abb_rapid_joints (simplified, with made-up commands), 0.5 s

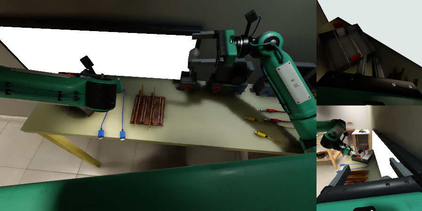R joints 28 47 -15 116 -66 56 -52, 546 -175 244, 24 96 -15, 96 -22 15, 110. L joints 89 37 -103 134 33 -102 -67, 528 158 118, 74 22 -63, 28 -96 -1, 16. Torso joints 565. Camera 126 -8 544, 56 -6 -83, -10 -99 0
T_ROB_R: MoveAbsJ [28.4,47.5,-15.3,116.0,-66.5,56.0,-51.8], v10, fine, tool0;
T_ROB_R: g_MoveTo 110.0;
T_ROB_L: MoveAbsJ [89.1,37.2,-103.3,134.2,33.3,-102.3,-67.5], v10, fine, tool0;
T_ROB_L: g_MoveTo 16.2;
Set_torso [564.9];

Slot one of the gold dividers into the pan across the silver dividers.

T_ROB_L: MoveAbsJ [86.6,29.0,-106.4,136.6,26.3,-94.2,-73.3], v300, fine, tool0;
